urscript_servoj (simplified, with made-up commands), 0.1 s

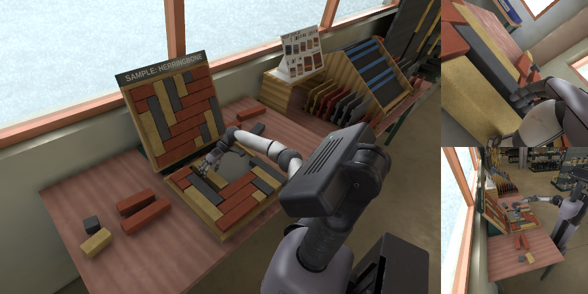R joints 73 61 100 54 -41 -79 -93, 532 -320 853, 7 25 -97, 24 94 26, 55, tips 12 6 105, 18 73 105, 3 73 105, -11 73 102. Torso joints 716. Base. Camera 100 357 1720, 37 -65 -66, -84 -54 6
servoj([1.2767, 1.0633, 1.7407, 0.9423, -0.7164, -1.3715, -1.6176])
rq_move(82)
set_thumb([0.012, 0.006, 0.105])
set_index([0.018, 0.073, 0.105])
set_middle([0.003, 0.073, 0.105])
set_ring([-0.011, 0.073, 0.102])
set_torso([0.716])
set_base([0.000, 0.000, 0.0000])

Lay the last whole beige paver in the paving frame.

servoj([1.2540, 1.0554, 1.7668, 0.9549, -0.6715, -1.3553, -1.6159])
rq_move(85)
set_torso([0.715])
